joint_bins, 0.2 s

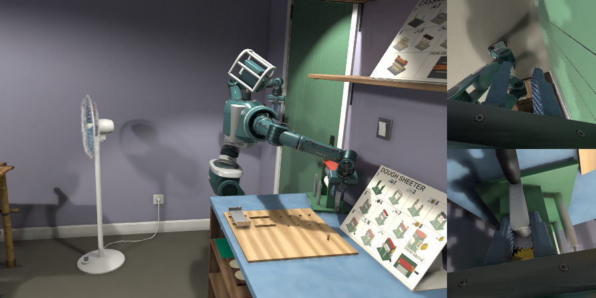R joints 75 100 -90 71 127 -85 -108, 294 -597 103, 15 49 -86, -96 28 0, 22. L joints -1 116 22 116 -57 96 92, 329 357 319, 0 0 -100, 86 -52 -1, 27. Torso joints 366. Base. Camera -510 -1954 630, 20 95 -23, 98 -20 4

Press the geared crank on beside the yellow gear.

128 129 128 132 128 130 131 20 128 128 128 128 128 128 128 61 128 128 128 128
